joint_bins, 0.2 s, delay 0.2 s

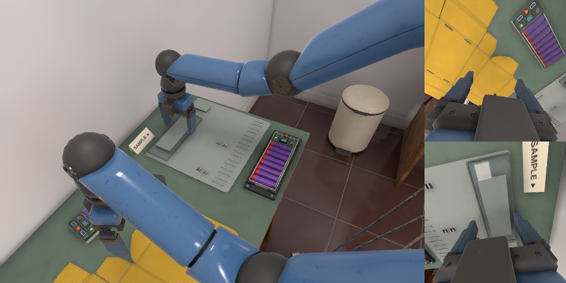R joints 7 39 46 0 -86 -88, 646 -287 48, -1 0 -100, 99 -15 -1, 84. L joints -12 27 86 0 -112 32, 572 110 147, 0 0 -100, 33 -94 -1, 94. Torso joints 689. Camera 286 310 717, 26 -62 -74, -93 -35 -3

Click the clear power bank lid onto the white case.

128 129 125 128 130 128 228 128 128 127 128 128 128 255 128
